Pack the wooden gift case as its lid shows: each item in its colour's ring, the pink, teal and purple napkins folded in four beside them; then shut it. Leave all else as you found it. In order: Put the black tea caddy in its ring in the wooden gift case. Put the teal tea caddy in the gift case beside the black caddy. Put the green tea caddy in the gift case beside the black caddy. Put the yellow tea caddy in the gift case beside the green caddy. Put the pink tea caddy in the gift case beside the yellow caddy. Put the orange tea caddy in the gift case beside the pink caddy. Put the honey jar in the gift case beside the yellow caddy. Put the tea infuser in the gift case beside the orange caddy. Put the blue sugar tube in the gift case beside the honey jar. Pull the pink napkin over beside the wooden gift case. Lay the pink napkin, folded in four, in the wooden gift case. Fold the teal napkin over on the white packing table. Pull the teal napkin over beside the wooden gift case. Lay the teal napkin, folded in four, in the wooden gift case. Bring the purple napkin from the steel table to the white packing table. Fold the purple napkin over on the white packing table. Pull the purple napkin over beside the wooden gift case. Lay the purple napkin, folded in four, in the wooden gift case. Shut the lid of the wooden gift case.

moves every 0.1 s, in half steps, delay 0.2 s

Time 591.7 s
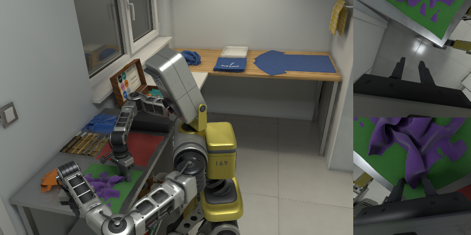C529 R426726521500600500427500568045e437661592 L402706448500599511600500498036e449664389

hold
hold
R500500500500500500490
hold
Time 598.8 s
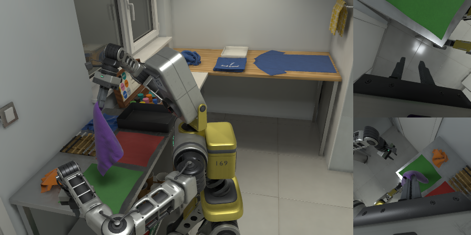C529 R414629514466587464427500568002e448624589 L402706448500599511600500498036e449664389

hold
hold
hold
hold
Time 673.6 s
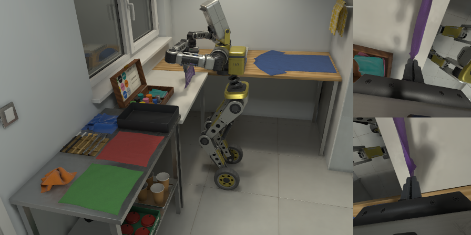C529 R519701857500600500404500527002e566660911 L503702800500600500597500474002e481648732

hold
hold
hold
R477492507 L479492505
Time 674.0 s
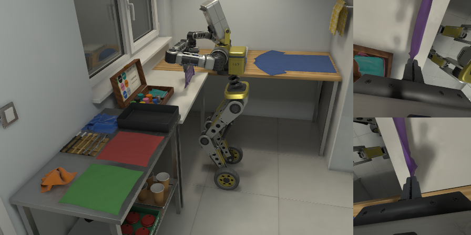C529 R519701857500600500404500527002e566660911 L504702800500600500597500474002e481648732

R465486510 L467486509
R511484495 L512484497
R562486482 L562486482
R541492491 L541490489e504482501
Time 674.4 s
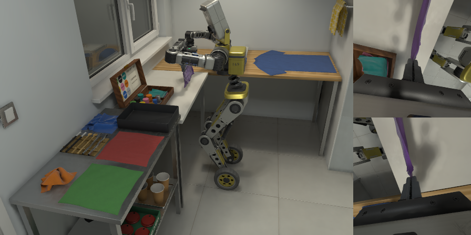C529 R517699857500600500404500526002e564659910 L502699800501600499597499474002e481647731

R487498505 L485498505e502492500
R446502514 L446502514
R444502514 L444502514
R504500499 L504500499
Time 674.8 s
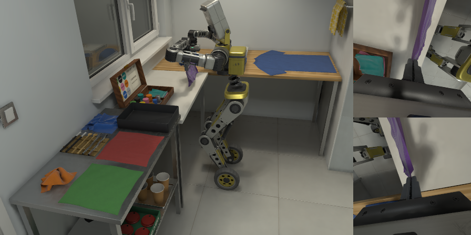C529 R517698858500600500404500527002e564659910 L502698800500600500597500474002e481646731

R562500484e534494507 L562500482
R546502488e526492505 L546502488
R500508500 L500508500
R475512507 L475514506
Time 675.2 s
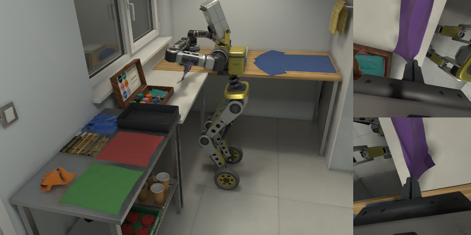C529 R523698856499600500404499527002e567658911 L507698799500600500597500474002e481646732

R479514507 L479512505
R494512501 L492510502
R504508499 L502508500
R504504499 L504506499
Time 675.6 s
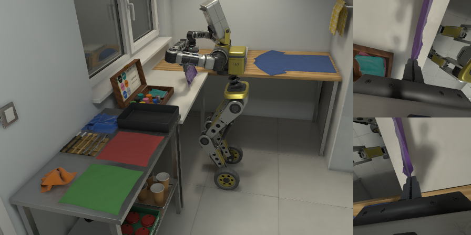C529 R519701857500600500404500527002e566659911 L503701800500600500597499474002e481648731

hold
hold
hold
hold
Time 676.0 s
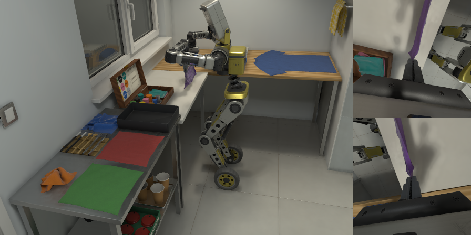C529 R519701857500600500404500527002e566659911 L503702800500600500597500474002e481648731

hold
hold
hold
hold
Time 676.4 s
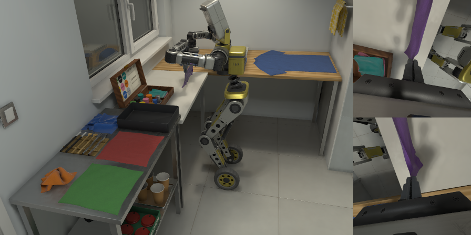C529 R519701857500600500404500527002e566659911 L503702800500600500597500474002e481648731

hold
hold
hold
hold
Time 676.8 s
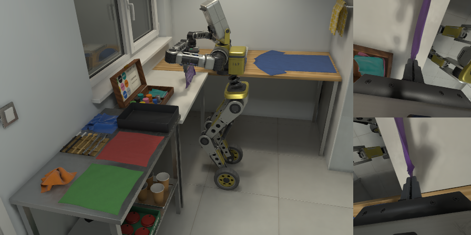C529 R519701857500600500404500527002e566659911 L503702800500600500597500474002e481648731

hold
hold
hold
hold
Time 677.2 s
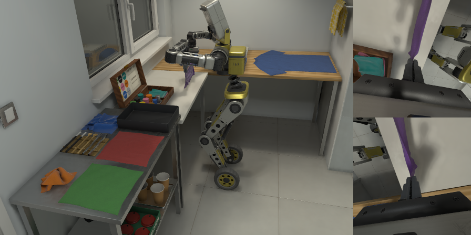C529 R519701857500600500404500527002e566659911 L503702800500600500597500474002e481648731

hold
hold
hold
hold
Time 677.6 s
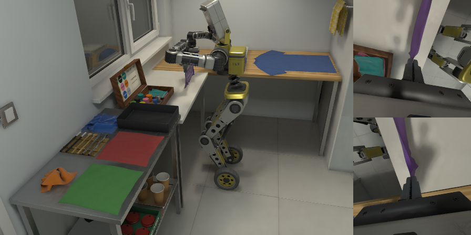C529 R519701857500600500404500527002e566659911 L503702800500600500597500474002e481648731

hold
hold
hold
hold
